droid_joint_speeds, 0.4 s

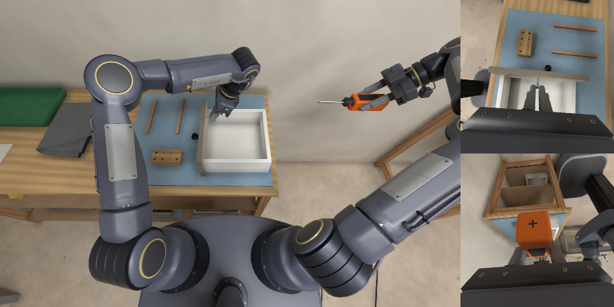R joints 45 44 26 46 4 104 66, 505 -428 280, 0 69 -72, -100 0 0, 42. L joints -7 59 42 75 115 -101 -30, 503 60 210, -1 44 -90, 100 1 -1, 6. Torso joints 569. Base. Head 0 60. Camera 41 -2 746, 50 0 -87, 0 -100 0

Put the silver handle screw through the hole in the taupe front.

[0.00, 0.00, 0.00, 0.00, 0.00, 0.00, 0.01, 0.71, -0.31, 0.30, -0.36, -0.23, -0.06, -0.04, 0.06, 1.00, -0.003, 0.000, 0.000, 0.000, 0.00, 0.00]
